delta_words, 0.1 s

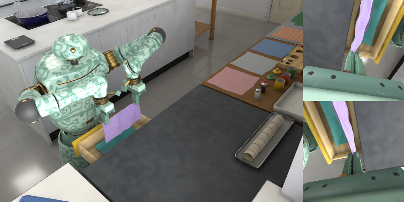R -265 809 944, 0 100 0, 73 0 -68, 2. L -128 809 1090, -1 100 -1, -73 0 68, 2. Base. Camera 1734, -4 60 80, 100 6 0

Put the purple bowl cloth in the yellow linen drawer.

R right 1 down 16 near 1 close 2 L right 1 down 16 near 1 close 2 B500500500
